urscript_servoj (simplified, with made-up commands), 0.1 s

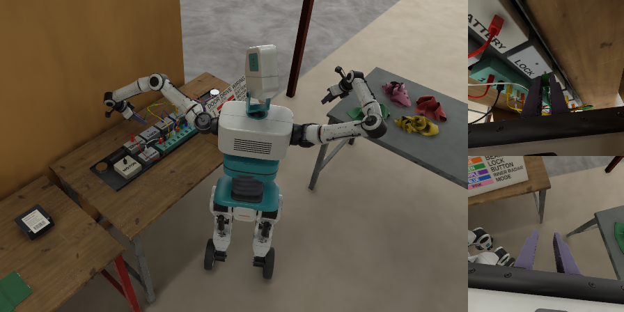R joints 31 128 -12 117 140 -66 -22, 369 -354 337, 41 29 -87, 57 -82 -1, 31. L joints 123 52 114 62 59 93 29, 281 643 104, 35 -47 -81, 79 62 -3, 14. Torso joints 375. Base. Camera -1241 -21 1496, 69 6 -72, 13 -99 5
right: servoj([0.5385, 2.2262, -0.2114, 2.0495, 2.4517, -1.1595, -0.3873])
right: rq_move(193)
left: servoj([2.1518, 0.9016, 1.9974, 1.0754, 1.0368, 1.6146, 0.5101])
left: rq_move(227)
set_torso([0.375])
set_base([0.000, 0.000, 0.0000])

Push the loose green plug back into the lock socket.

right: servoj([0.5363, 2.2271, -0.2101, 2.0496, 2.4507, -1.1587, -0.3864])
left: servoj([2.1469, 1.0065, 2.0599, 1.0251, 1.0256, 1.6849, 0.4496])
left: rq_move(255)
set_base([0.000, 0.000, -0.0002])
